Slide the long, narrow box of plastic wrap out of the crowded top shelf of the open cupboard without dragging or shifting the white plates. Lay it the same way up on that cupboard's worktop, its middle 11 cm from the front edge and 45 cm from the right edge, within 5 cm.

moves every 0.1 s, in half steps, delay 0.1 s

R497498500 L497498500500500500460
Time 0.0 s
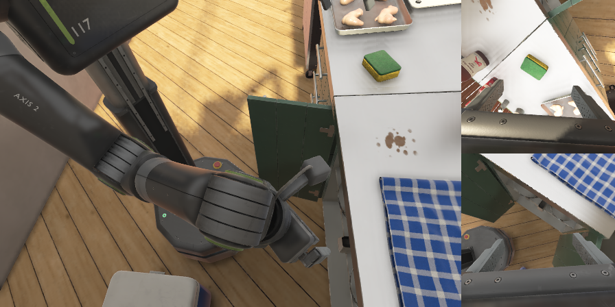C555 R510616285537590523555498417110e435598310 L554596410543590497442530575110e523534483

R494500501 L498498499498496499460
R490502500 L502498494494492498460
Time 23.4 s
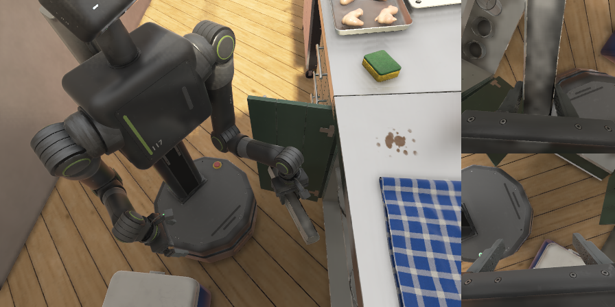C555 R422715311532594513548496412110e357689354 L515726345502599487405498468047e462695397

R500474500e503474502 L499472502e500472500
R499468502e502468501 L499466502e501468498
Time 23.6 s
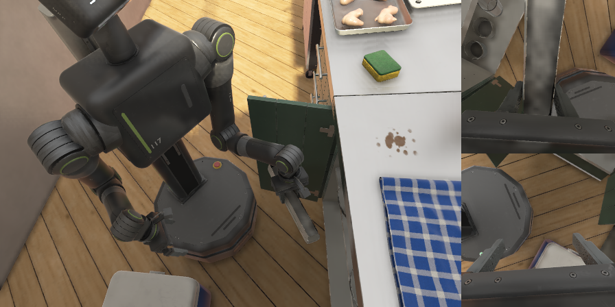C555 R422713311532594513548496412110e358687354 L515724345502599487405498468047e462693397

R499460502e502464501 L499460502e501462498
R499454502e502460497 L500452500e502460497
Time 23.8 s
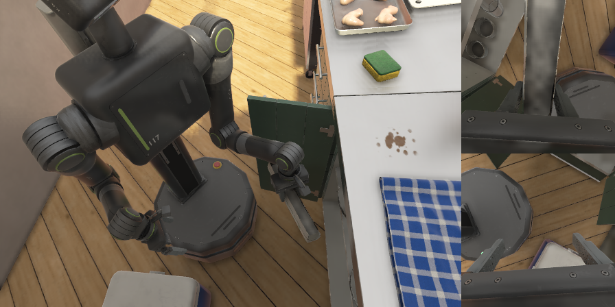C555 R422709311532594513548496412110e358684354 L515720345502599488405498468047e462690397

R500448500e502462494 L500446500e504458495
R500452500e501462496 L499450502e502458497
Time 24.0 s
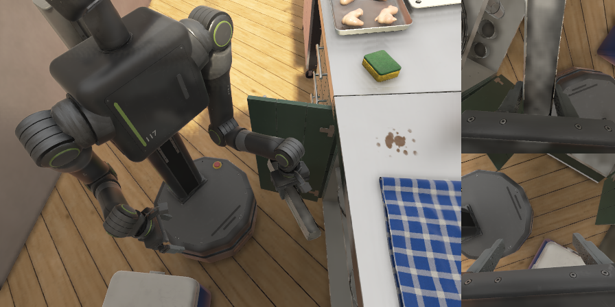C555 R422703312532594513548496412110e358679354 L515714345502599487405498468047e462685397

R499458502e502460501 L499458502e501460498
R499458502e502460501 L499458502e501460498
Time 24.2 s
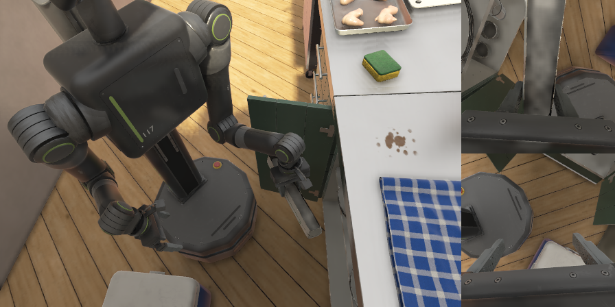C555 R422698311532594513548496412110e358675353 L515709345502599488405498468047e462681396

R499456502e501460498 L500456500e503460500
R500460500e502460501 L500458500e503460500
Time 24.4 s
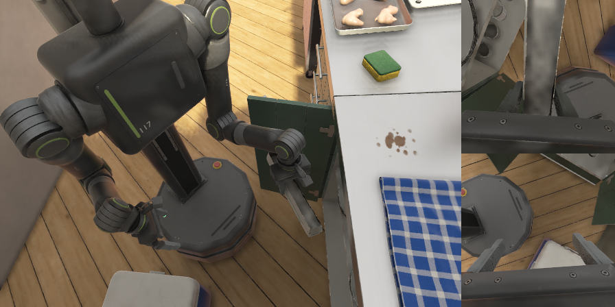C555 R422693311532594513548496412110e358670354 L515705345502599487405497468047e462676396

R500462500e502460501 L499458502e502460501
R499458502e502460501 L500456503e500460500
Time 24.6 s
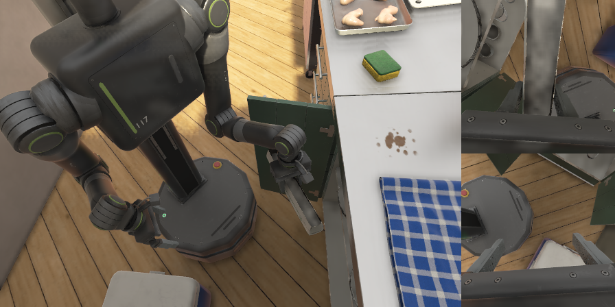C555 R422689311532594513548496412110e358666353 L515700345502599487405497468047e462672396

R499458502e502460501 L499458502e502460501
R499458502e503460500 L499456502e501460498
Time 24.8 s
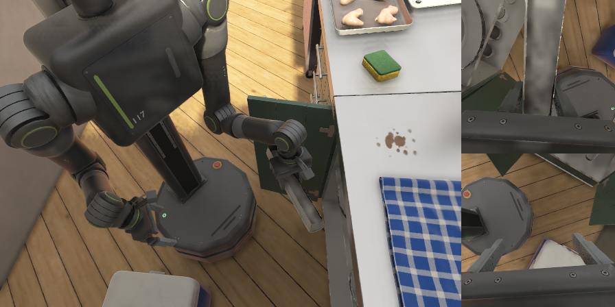C555 R422684311532594513548496412110e358661353 L515696345502599487405498468047e462667396

R499460502e502460501 L499458502e501460498
R499460502e502460501 L500458500e503460500
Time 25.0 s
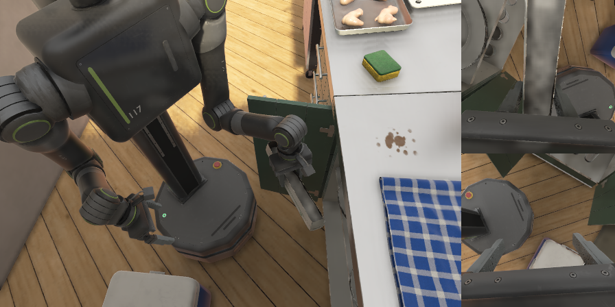C555 R422680311532594513548496412110e358657354 L515691345502599487405498468047e462663396

R499462502e502460501 L499460502e502460501
R499458502e501460498 L499456502e501460498
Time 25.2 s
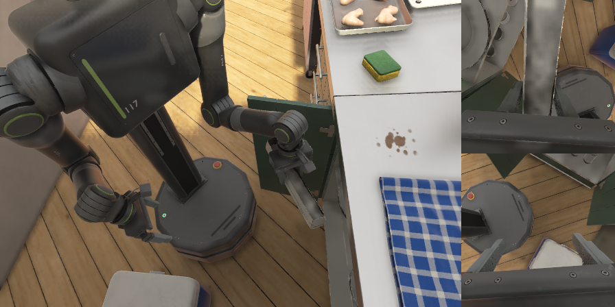C555 R422676311532594513548496412110e358652354 L515687345502599487405497468047e462658396

R499458502e501460498 L499458502e501460498
R500460500e503460500 L500458500e503460500
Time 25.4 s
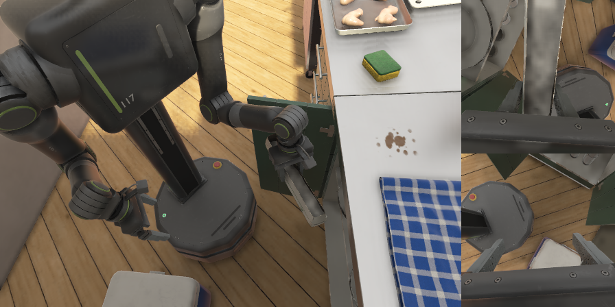C555 R422671311532594513548496412110e358648354 L515682345502599487405497468047e462654396

R500458500e503460500 L499456502e503460500
R499458502e502460501 L500458503e502460501
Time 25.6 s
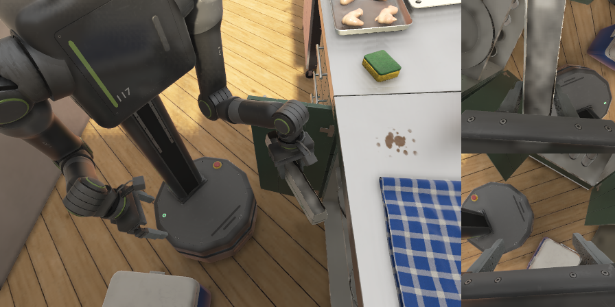C555 R422667311532594513548496412110e358643354 L515678345502599487405497468047e462649396

R499458502e500460500 L499458502e501460498
R499460502e502460501 L499458502e501460498
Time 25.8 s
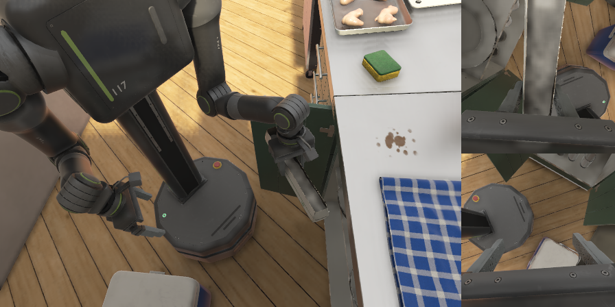C555 R422662311532594513548496412110e358639354 L515673345502599488405498468047e462645397

R499458502e502460501 L499456502e501460498
R499458502e502460501 L499458502e503460500
